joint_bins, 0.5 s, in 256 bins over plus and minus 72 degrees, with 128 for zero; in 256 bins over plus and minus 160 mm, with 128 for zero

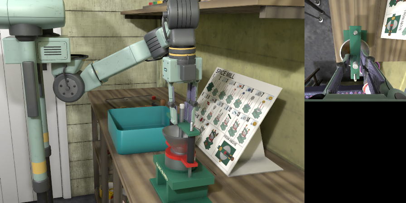R joints 15 115 79 85 -113 -103 -15, 478 -458 217, 4 2 -100, 100 0 4, 28. Torso joints 597. Base. Camera 194 -1147 448, 28 93 -25, 96 -28 1

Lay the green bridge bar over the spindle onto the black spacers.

126 126 127 129 127 130 128 36 128 128 128 128
